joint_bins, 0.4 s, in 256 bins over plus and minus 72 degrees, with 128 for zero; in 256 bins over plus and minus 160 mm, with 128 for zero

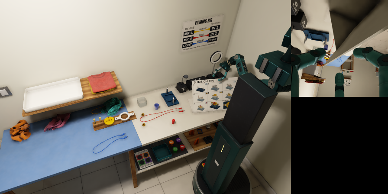R joints -72 44 69 32 -83 -159, 100 552 1085, -67 -4 -74, -24 -93 26, 60, tips 0 -38 153, 33 19 152, -33 19 152. Torso joints 788. Base. Camera -983 -598 2196, 24 69 -68, 93 -35 -2

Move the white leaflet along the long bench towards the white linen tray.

129 121 130 129 133 125 104 128 128 128 128 128 128 128 128 128 128 128 128 128
